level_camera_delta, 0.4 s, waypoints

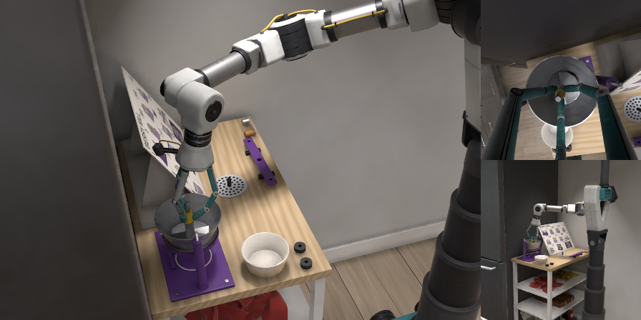R -160 956 1011, -18 98 -11, 47 18 86, 16, tips 0 -14 199, 13 7 199, -13 7 198. Base. Camera 1109, -2 62 79, 100 4 0

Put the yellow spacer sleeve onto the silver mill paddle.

R500498500500500498485t500507498i487496496m512495496 B500500500
